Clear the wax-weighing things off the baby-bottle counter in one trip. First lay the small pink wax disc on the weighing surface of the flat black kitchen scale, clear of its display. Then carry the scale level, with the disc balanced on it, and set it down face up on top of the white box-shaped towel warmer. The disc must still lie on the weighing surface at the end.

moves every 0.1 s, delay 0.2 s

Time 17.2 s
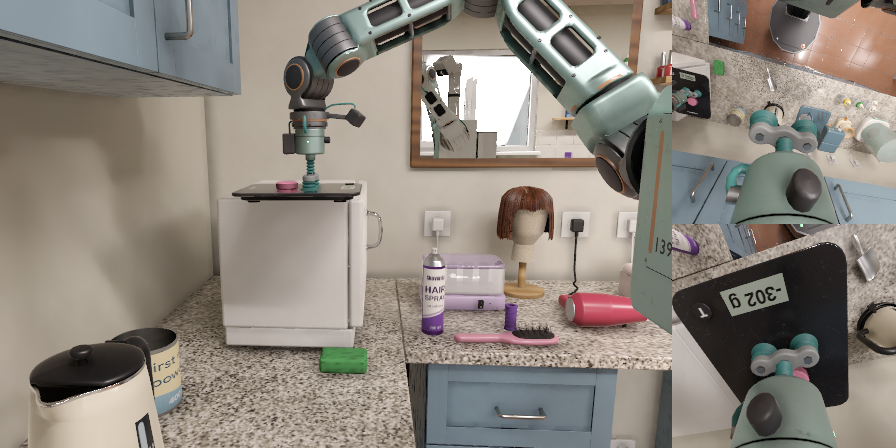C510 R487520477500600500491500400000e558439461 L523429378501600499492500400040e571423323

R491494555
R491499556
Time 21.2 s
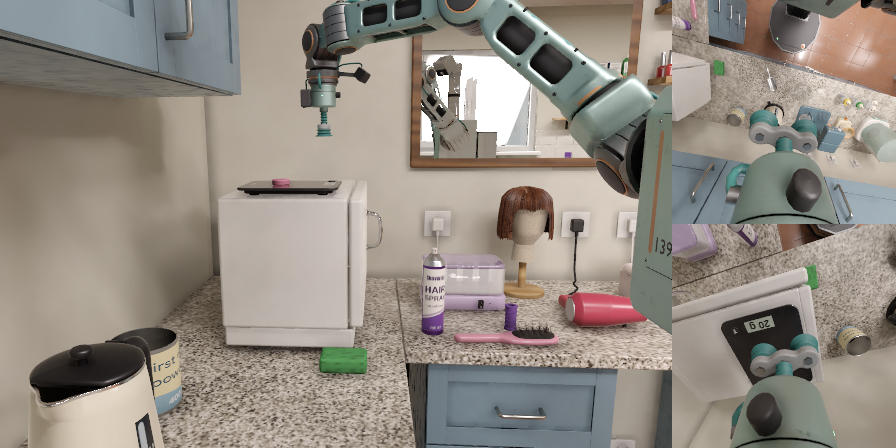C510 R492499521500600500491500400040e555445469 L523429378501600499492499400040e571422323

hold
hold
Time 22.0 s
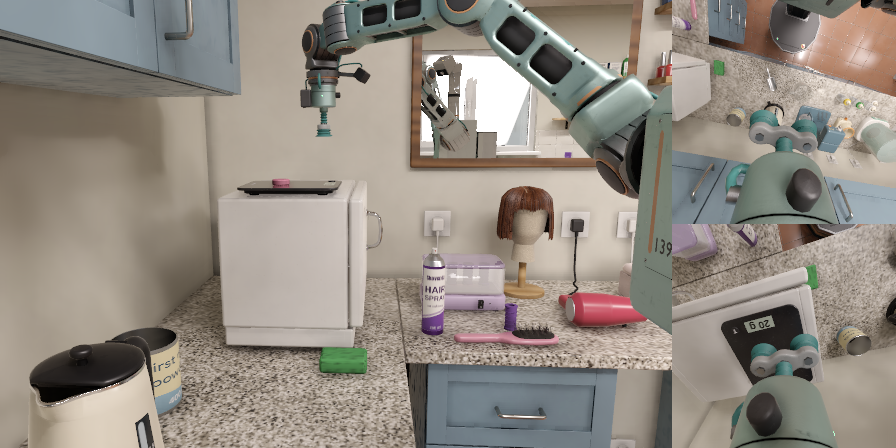C510 R492499521500600500491500400040e555446469 L523429378501600499492499400040e571422323

hold
hold
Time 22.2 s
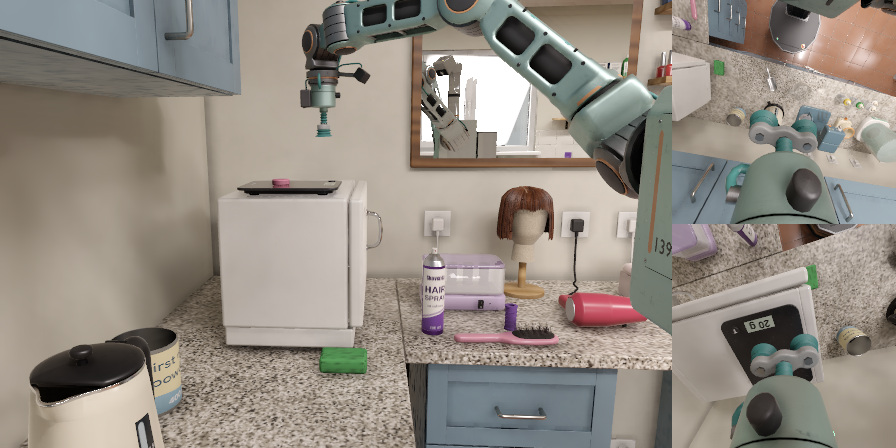C510 R492499521500600500491500400040e555446469 L523429378501600499492499400040e571422323

done
